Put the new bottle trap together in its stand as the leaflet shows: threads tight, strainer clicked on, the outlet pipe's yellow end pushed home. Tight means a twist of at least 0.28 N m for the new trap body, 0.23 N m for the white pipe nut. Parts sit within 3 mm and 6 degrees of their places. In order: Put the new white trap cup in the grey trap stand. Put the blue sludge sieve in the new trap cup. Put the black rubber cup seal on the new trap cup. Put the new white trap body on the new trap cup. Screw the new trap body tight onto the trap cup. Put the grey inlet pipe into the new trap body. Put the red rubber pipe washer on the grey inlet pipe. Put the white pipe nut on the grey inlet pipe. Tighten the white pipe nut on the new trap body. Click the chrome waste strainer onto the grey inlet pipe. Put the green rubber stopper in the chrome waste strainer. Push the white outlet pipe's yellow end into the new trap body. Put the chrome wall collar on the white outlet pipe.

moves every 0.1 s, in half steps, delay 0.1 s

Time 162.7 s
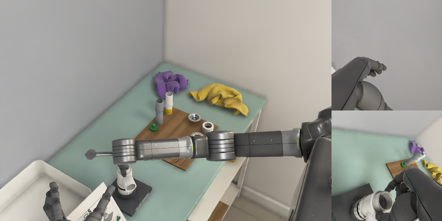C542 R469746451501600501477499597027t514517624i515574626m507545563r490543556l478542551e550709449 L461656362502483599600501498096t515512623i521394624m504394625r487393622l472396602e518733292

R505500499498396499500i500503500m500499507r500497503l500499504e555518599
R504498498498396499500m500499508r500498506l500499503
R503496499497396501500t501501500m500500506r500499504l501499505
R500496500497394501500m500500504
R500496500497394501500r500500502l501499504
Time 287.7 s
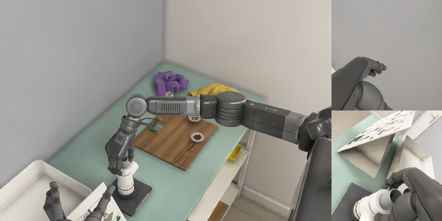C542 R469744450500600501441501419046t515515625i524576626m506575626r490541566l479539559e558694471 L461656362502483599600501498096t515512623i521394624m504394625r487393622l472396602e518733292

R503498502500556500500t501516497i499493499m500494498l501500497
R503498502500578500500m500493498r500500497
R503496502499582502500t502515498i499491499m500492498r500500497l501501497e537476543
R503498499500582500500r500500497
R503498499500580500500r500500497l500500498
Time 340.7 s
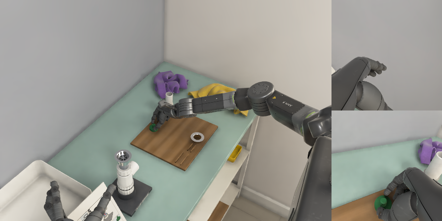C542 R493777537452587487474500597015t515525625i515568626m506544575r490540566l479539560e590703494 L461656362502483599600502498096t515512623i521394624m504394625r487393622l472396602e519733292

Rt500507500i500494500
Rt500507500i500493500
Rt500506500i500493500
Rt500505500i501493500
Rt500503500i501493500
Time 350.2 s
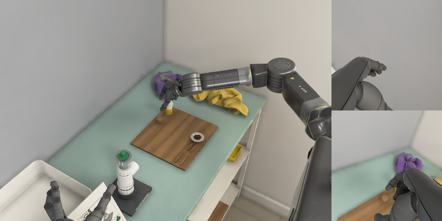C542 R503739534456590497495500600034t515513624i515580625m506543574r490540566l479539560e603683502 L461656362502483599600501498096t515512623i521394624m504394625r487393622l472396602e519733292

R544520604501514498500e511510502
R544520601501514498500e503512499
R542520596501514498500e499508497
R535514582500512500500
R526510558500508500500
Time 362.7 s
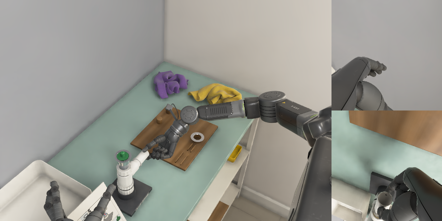C542 R486759478419500442500600500016t515526624i515569625m507545563r490543556l478541551e601712495 L461656362502483599600501498096t515512623i521394624m504394625r487393622l472396602e518733292

Rt500499500i500502500
Rt500498500i500502500
Rt500493500i500506500m500500502r500499501l500499501
Rt500492500i500507500m500499505r500497503l501498503
Rm500500506r500498506l501498505
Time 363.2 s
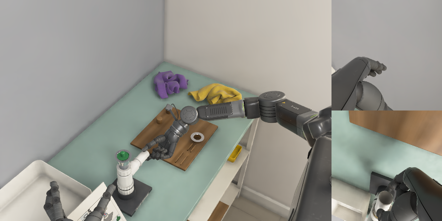C542 R486759478419500442500600500025t514519624i515575625m507544565r490541557l478540552e601712495 L461656362502483599600501498096t515512623i521394624m504394625r487393622l472396602e519733292

Ri500502500m500500506
Rt501499500m500500505r500500503
Rm500499504r500500502l500500502
Rr500500502
Rm500500502r500500502l500500502
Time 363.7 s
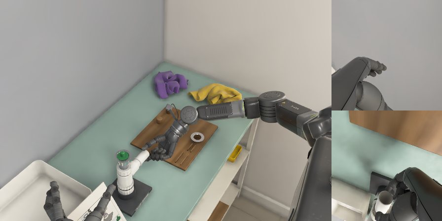C542 R486759478419500442500600500029t515517624i515577625m507543573r490540563l478539557e601712495 L461656362502483599600501498096t515512623i521394624m504394625r487393622l472396602e519733292

Rr500500502
R505498503t500494500i500505500r500500502l500500502
R508498510t500489500i500511500r500500502
R516498524t500490500
R525498536503502499500
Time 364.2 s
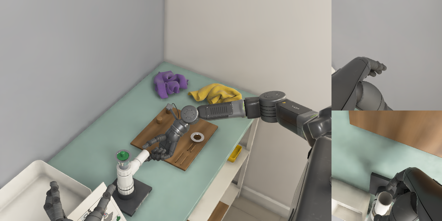C542 R488759481419500442500600500044t515507624i515587625m506544574r490540566l478539560e602712495 L461656362502483599600501498096t515512623i521394624m504394625r487393622l472396602e519733292

R535498542511502497500t500497500l501500500
R544498543519500493500
R548500541527502491500e536462522
R550500533533502487500e535452524
R550502526536502487500
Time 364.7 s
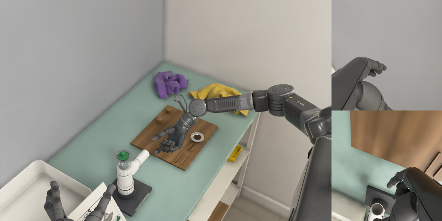C542 R498760491418516445507598518046t515504624i515588625m506544574r490540566l479539560e610705499 L461656362502483599600502498096t515512623i521394624m504394625r487393622l472396602e519733292

R550502526537504485500
R551502524539504486500
R551500524540504484500
R549502523538502483500
R548504525538502483500
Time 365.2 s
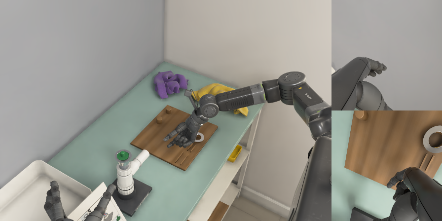C542 R511762498421543457520585548046t515504624i515588625m506544575r490540566l479539560e618696503 L461656362502483599600502498096t515512623i521394624m504394625r487393622l472396602e519733292

R548504525537502485500
R549504523539504486500
R549504523539504486500
R548504522539502486500
R548504522537502485500
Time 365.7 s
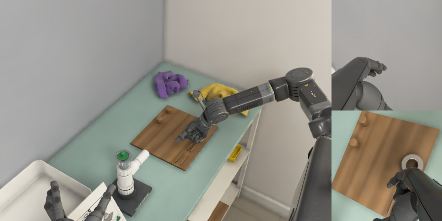C542 R523765505427564477531561573046t515504624i515588625m506544575r490540566l479539560e624693503 L461656362502483599600502498096t515512623i521394624m504394625r487393622l472396602e519733292

R548506522537504485500
R548506522539504486500e509496501
R548506522539504486500
R548506522539504486500
R548508522539504486500
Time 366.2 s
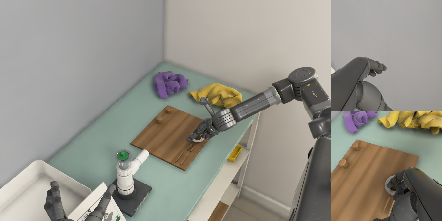C542 R535767511435576503539530587046t515504624i515588625m506544575r490540566l479539560e626693503 L461656362502483599600502498096t515512623i521394624m504394625r487393622l472396602e519733292

R546508521537502485500
R542506519534502486500
R533504515528502489500
R524504510519502493500
R513502506511502497500
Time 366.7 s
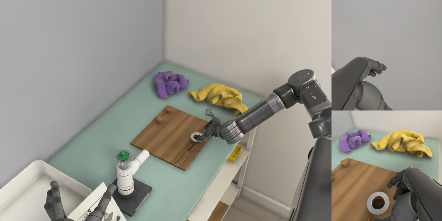C542 R545769517444579525542501591046t515504624i515588625m506544575r490540566l479539560e627696503 L461656362502483599600502498096t515512623i521394624m504394625r487393622l472396602e519733292

R506500501
hold
hold
hold
hold
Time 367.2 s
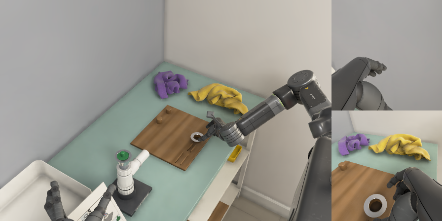C542 R546769517444579526542500591046t515504624i515588625m506544575r490540566l479539560e627696503 L461656362502483599600502498096t515512623i521394624m504394625r487393622l472396602e519733292

hold
R498500499
hold
hold
hold
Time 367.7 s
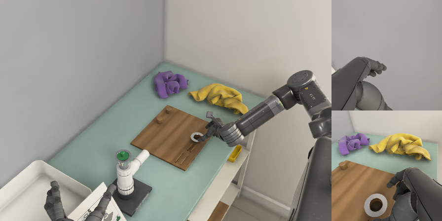C542 R545769517444579526542500591046t515504624i515588625m506544575r490540566l479539560e626696503 L461656362502483599600502498096t515512623i521394624m504394625r487393622l472396602e519733292

R499502502
R495508504
R489518507
R483526508
R479530511e485530493
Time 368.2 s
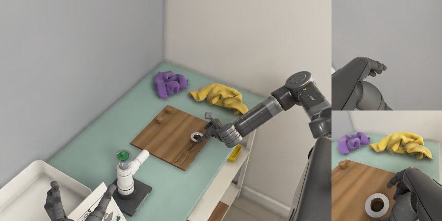C542 R543773519444579526542500591046t515504624i515588625m506544575r490540566l479539560e624698502 L461656362502483599600502498096t515512623i521394624m504394625r487393622l472396602e519733292

R484530511e489534491
R489524507e495528492
R492512505e494518494
R496504502e499510497
hold
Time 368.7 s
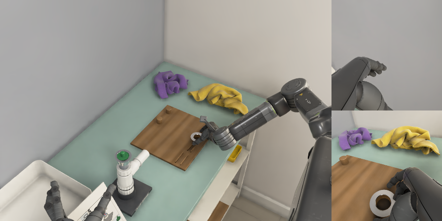C542 R540778521444579526542500591046t515504624i515588625m506544575r490540566l479539560e622704501 L461656362502483599600502498096t515512623i521394624m504394625r487393622l472396602e519733292

hold
hold
Rt500506500i500494500
hold
Rt500505500i500494500
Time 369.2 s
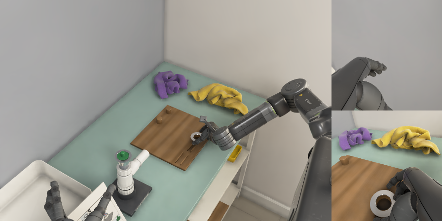C542 R540778521444579526542500591040t515509624i515584625m506544575r490540566l479539560e623704501 L461656362502483599600502498096t515512623i521394624m504394625r487393622l472396602e518733292

Rt500504500i500494500
Rt500504500i500495500
Rt500499500i500499500
Rt500502500i501498500m500500499r500500499l500500499
Rm500500497r500501498l500500498
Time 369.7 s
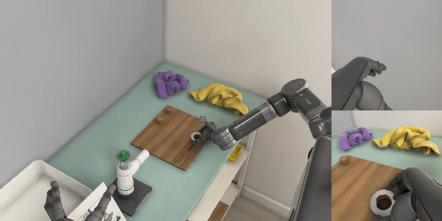C542 R540778521444579526543500591037t515510624i515580625m506544574r490540566l479539559e623704501 L461656362502483599600502498096t515512623i521394624m504394625r487393622l472396602e518733292

Rt500504500i500497500r500500497
Ri500497500m500500497r500500498
Rl500501499
Rr500501499
hold
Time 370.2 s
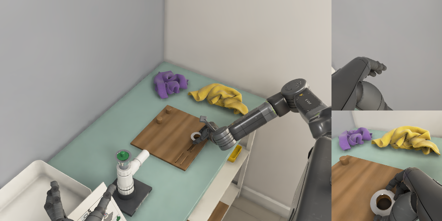C542 R540778521444579526543500591036t515511624i515580625m507544570r490540563l479540557e623704501 L461656362502483599600502498096t515512623i521394624m504394625r487393622l472396602e518733292

hold
R501492498
R501482498
R497470498497500501500
R491464495492500502500
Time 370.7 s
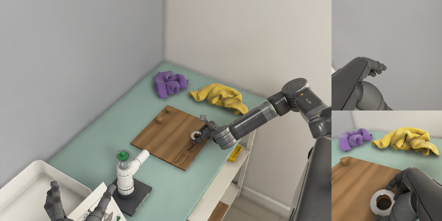C542 R540775520444579526543501590036t515511624i515580625m507544570r490541563l479540557e623703501 L461656362502483599600502498096t515512623i521394624m504394625r487393622l472396602e518733292

R483466490483500508500
R476470485477500514500
R470480480472502516500
R464486478466502517500
R462490477463502519500
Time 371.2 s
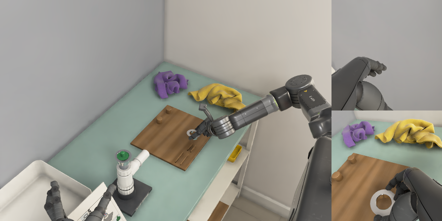C542 R533769516436576510542524587036t515511624i515580625m507544570r490541563l479540557e625700502 L461656362502483599600502498096t515512623i521394624m504394625r487393622l472396602e518733292

R462490477463502519500
R463490475463502519500
R462490477464502520500t501503500e496490502
R462492477464502520500e495494501
R462492477464502520500
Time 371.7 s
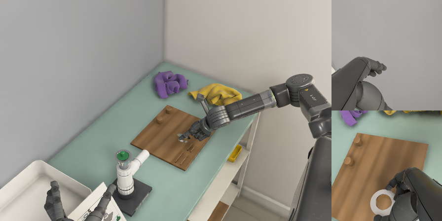C542 R523767510423563489537557573036t515511624i515580625m507544570r490541563l479540557e624699502 L461656362502483599600502498096t515512623i521394624m504394625r487393622l472396602e519733292

R463494475464500518500
R463492475463502519500
R463492475464502520500
R462492474464502520500
R462492474465502519500
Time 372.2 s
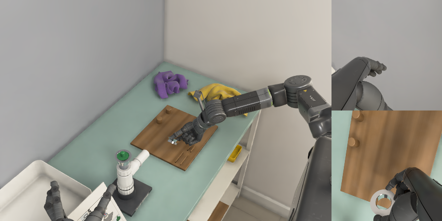C542 R513765503414543473526583550036t515511624i515580625m507544570r490541563l479540557e622701502 L461656362502483599600502498096t515512623i521394624m504394625r487393622l472396602e519733292

R462494474464502520500
R463496473464500520500
R462494474464502520500
R463494473464502518500
R463492473464502518500
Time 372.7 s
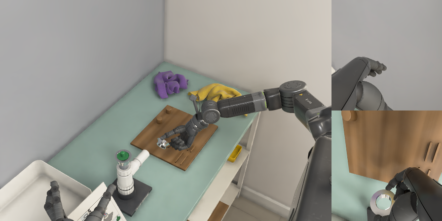C542 R502763496408518465511597521036t515511624i515580625m507544570r490541563l479540557e618706500 L461656362502483599600502498096t515512623i521394624m504394625r487393622l472396602e519733292

R462494470465500519500e481532486
R463494468470502519500
R466494468477502514500
R473496467483500508500
R480494471
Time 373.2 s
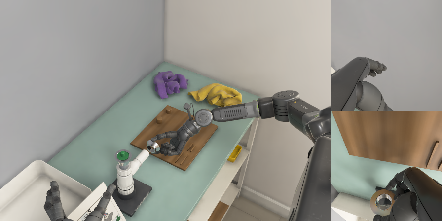C542 R493761489407497464498600497036t515511624i515580625m507544570r490541563l479540557e613714496 L461656362502483599600502498096t515512623i521394624m504394625r487393622l472396602e519733292

R489496479496500502500
hold
R500498496
hold
hold
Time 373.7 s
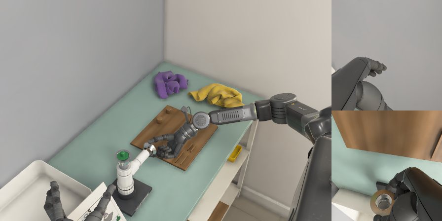C542 R492761486407495464497600495036t515511624i515580625m507544570r490541563l479540557e612715496 L461656362502483599600502498096t515512623i521394624m504394625r487393622l472396602e519733292

R500498496500502500500
R500496493500504500500
R497496489
R494496487501504498500
R495498485
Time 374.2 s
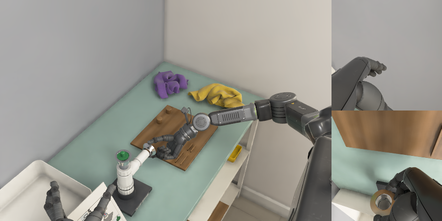C542 R491760484406496466497600495036t515511624i515580625m507544570r490541563l479540557e611714496 L461656362502483599600502498096t515512623i521394624m504394625r487393622l472396602e519733292

R497496489
R499498495
hold
hold
hold
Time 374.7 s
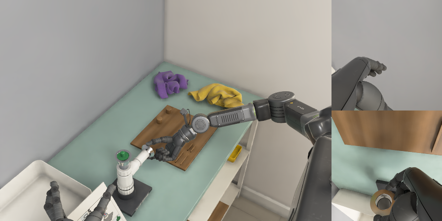C542 R490760483406496467498600495036t515511624i515580625m507544570r490541563l479540557e610714496 L461656362502483599600501498096t515512623i521394624m504394625r487393622l472396602e519733292

hold
R499498495
R496496488
R488496477
R484496469
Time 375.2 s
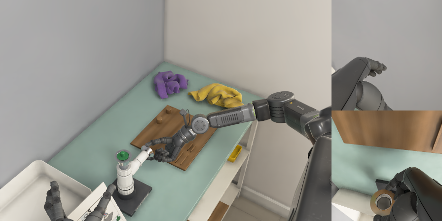C542 R488760480406496467498600495036t515511624i515580625m507544570r490541563l479540557e609713496 L461656362502483599600502498096t515512623i521394624m504394625r487393622l472396602e519733292

R478494463
R481494463
R484494469e478492498
R488496477e482492499
R492496486
